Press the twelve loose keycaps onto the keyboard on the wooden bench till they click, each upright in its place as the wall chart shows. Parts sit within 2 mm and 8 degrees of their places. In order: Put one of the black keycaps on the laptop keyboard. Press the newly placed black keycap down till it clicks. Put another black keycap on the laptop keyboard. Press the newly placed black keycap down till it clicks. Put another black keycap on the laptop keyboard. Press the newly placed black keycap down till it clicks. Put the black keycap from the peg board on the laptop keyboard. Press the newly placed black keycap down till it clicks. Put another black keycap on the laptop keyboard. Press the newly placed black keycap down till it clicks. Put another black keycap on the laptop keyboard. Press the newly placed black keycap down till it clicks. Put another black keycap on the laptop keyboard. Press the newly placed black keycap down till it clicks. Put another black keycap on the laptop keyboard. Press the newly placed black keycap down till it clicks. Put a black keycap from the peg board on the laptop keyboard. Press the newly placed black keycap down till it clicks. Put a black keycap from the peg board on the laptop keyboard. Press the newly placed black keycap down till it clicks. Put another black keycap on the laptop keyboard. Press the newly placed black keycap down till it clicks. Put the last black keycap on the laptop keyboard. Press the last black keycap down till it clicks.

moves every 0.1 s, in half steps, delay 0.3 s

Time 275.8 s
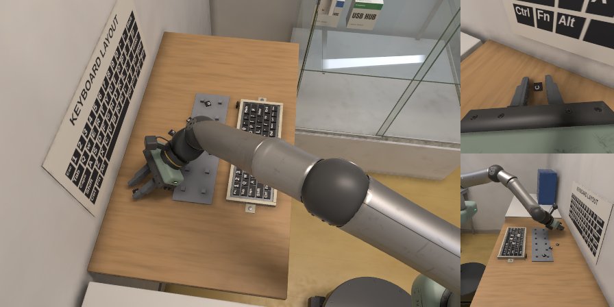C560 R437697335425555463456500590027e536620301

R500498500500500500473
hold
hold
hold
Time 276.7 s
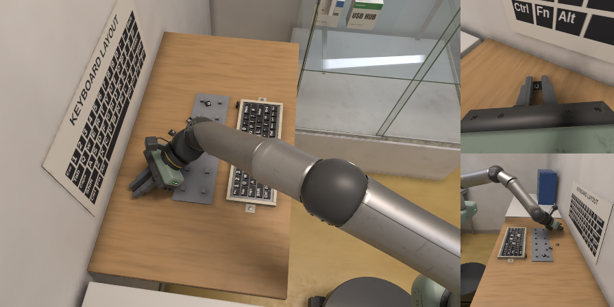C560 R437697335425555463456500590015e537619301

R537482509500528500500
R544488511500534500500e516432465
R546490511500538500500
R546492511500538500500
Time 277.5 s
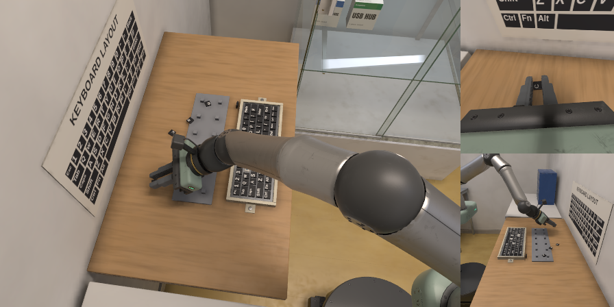C560 R452689339416554497496500600015e543595290

R546496511500538500500
R548498512500538500500e500484448
R546498511500538500500e496490443
R548498512500538500500e494494442
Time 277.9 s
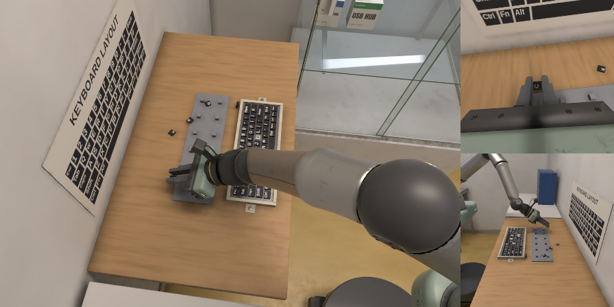C560 R463689342419555521525500597015e546588282

R548500512500538500500e486506428
R548502512499538499500e468534392
R546502511500538500500e458562366
R545498509503538500500e465574371
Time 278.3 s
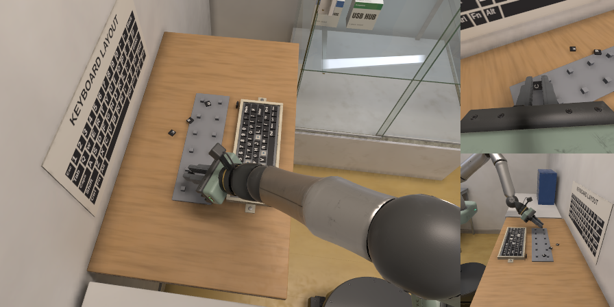C560 R474688344428555543552500586015e544587268

R545496512503538500500e477570392
R546498514500538500500e486560416
R548500512500538500500e493548435
R549502511501538499500e497540450
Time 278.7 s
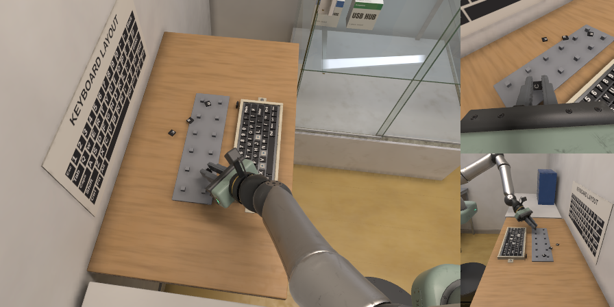C560 R485688347444555562574500567015e538600243

R549504511501538499500e499532462
R548504509500538500500e499524473
R549504511500538500500e499514484
R549506511500536500500
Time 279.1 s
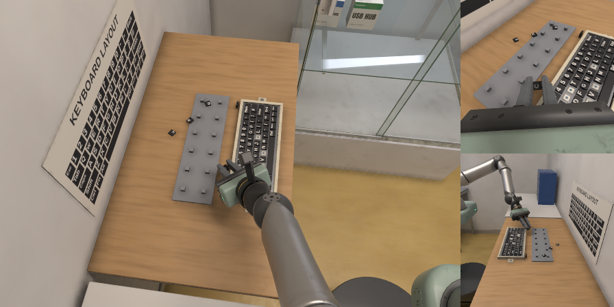C560 R496689349464555575590500544015e537608231

R549508511500536500500
R548508509500538500500e500486520
R545508509500536500500
R544508511500534500500
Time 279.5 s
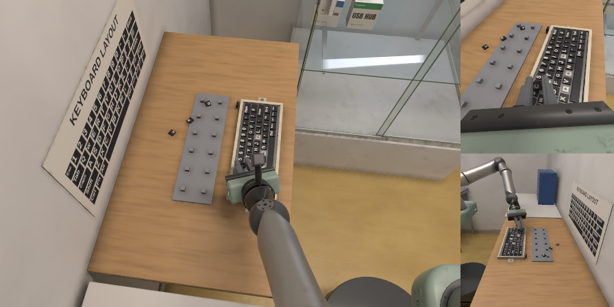C560 R507690352486555582599500516015e537610230

R535508508499526499500e498482530
R524506505500518500500e499484525
R513502502500510500500e500492514
hold
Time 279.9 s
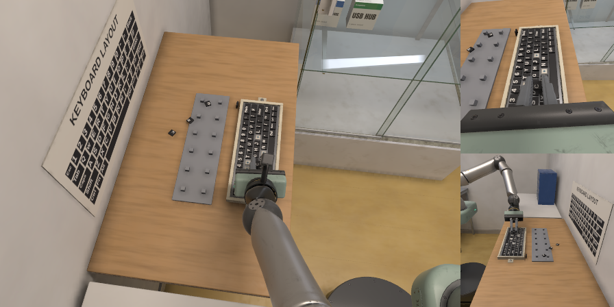C560 R516691354507555583600500492015e536606235

hold
R500508500
R500516500
R500514500e497502508
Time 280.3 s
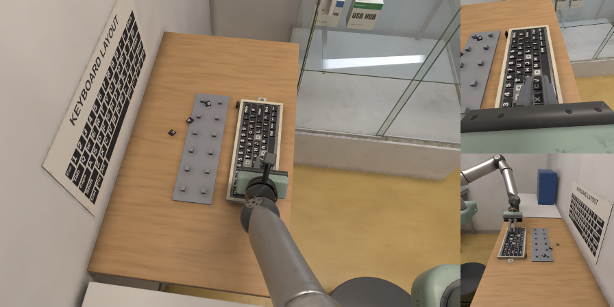C560 R517692354511555583599500487015e536605237

R500506500500500500510
R499500501500500500506
hold
hold
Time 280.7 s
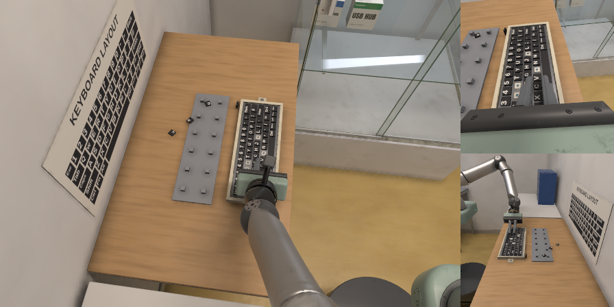C560 R518694354511555583599500487020e535606238

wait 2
R500496500
R501492499500500500479
hold
R500498500
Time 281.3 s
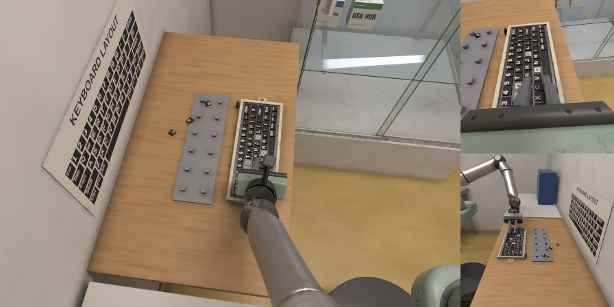C560 R517694354511555583599500487021e536606238

hold
hold
R500508500e500496508
R499516499
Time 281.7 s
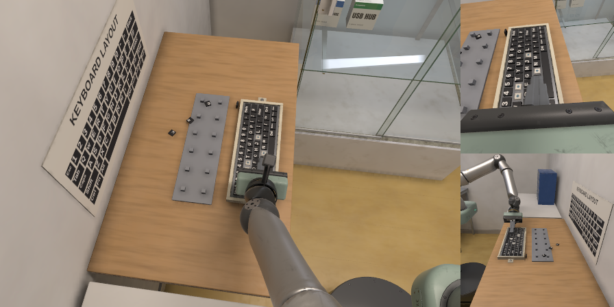C560 R517693354511555583599500487000e536605238

R499524499
R499534496
R497534497
R497534497
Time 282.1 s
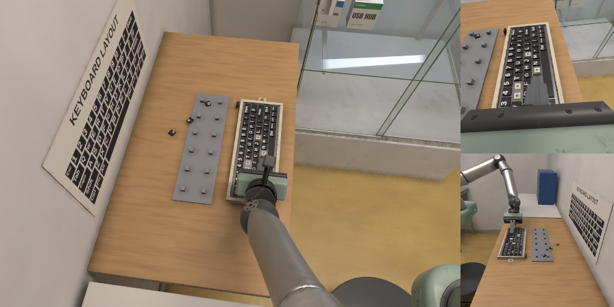C560 R518694354511554584599500487000e535606239

hold
hold
R499512499
R496492501490498501510
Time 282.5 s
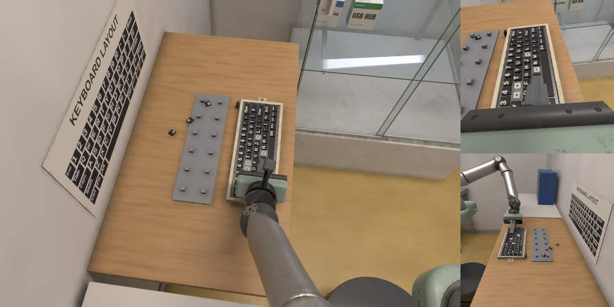C560 R518694354511552585599501487000e535608237

R486478514492492500508
R473470523494482500504
R455476532494474500500
R445484538494468500514
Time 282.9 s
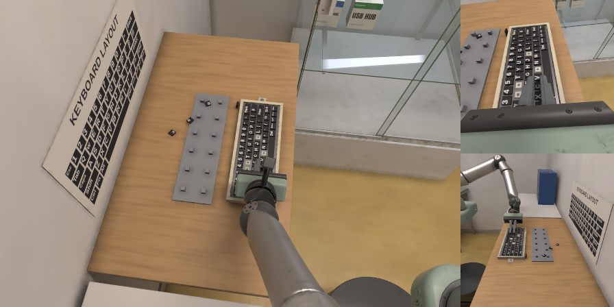C560 R516692355509555583599500490007e536604240

R444488543494466500500
R443492541494466500500
R444494543494466500500
R444498543496466501500
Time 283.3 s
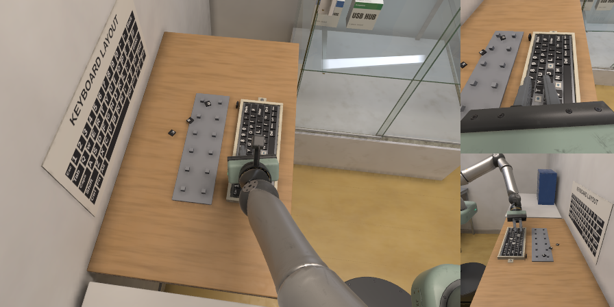C560 R505688363490558581599500512020e536602246

R443500541497466500500
R441500540496466498500
R444502543496466498500e489518558
R444504543496466498500e490522559
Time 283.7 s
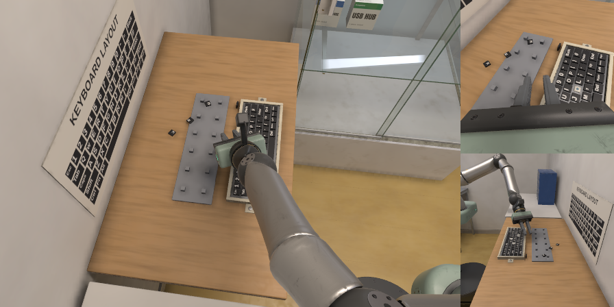C560 R492687372470561574593500537020e533605255

R441506540496466498500e494522566
R444508540496466496500e499520571
R447512540497468497500e499528571
R450514537496470498500e500532569
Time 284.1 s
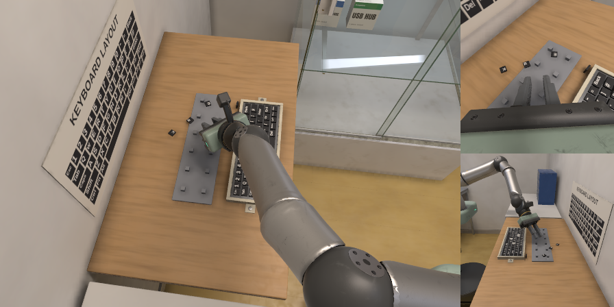C560 R479688381454564562580500560020e531609269

R458514529497476497500
R473508521499482499500
R486506508
hold
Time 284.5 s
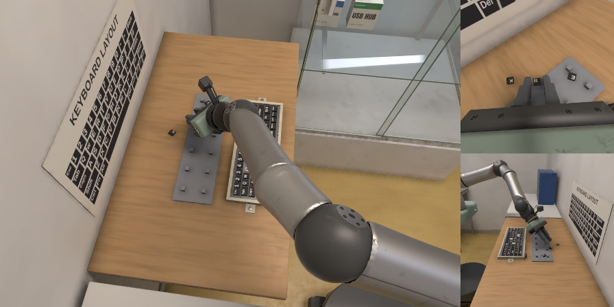C560 R469691389444567549565500576020e531615283

hold
hold
R499510501500500500504
R499520501
